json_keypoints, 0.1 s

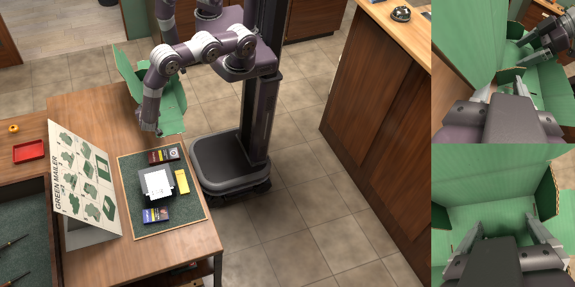R 377 -36 20, 47 -1 -88, -1 -100 0, 93. L 442 101 47, -11 -87 -49, -98 3 17, 48. Base. Camera 559 1323 1270, -21 -59 -78, -94 33 0
{"right": {"points": [320.8, -35.5, 126.0, 377.7, 20.2, 19.8, 376.3, -93.2, 20.1]}, "left": {"points": [455.1, 205.2, 105.5, 408.2, 102.2, 53.1, 475.6, 100.2, 41.4]}, "base": [0.0, 0.0, 0.000]}

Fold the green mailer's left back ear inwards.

{"right": {"points": [321.9, -34.3, 122.3, 379.0, 20.3, 15.6, 377.3, -93.7, 17.2]}, "left": {"points": [446.5, 219.1, 122.7, 399.4, 126.9, 50.2, 478.6, 124.8, 44.9]}, "base": [0.1, 0.0, 0.000]}
